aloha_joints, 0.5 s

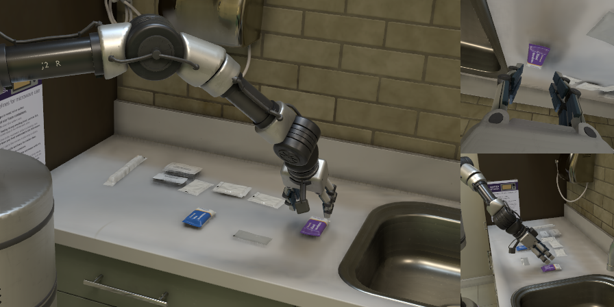R joints 100 74 55 -123 -40 82, 42 -730 78, 47 -45 -76, 69 72 1, 65. Torso joints 211. Camera -1269 42 768, 85 -37 -36, -38 -92 5
[1.748, 1.299, 0.968, -2.145, -0.706, 1.429, 0.54, 0.211]

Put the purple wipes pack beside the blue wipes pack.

[1.756, 1.334, 0.895, -2.169, -0.729, 1.461, 0.54, 0.211]
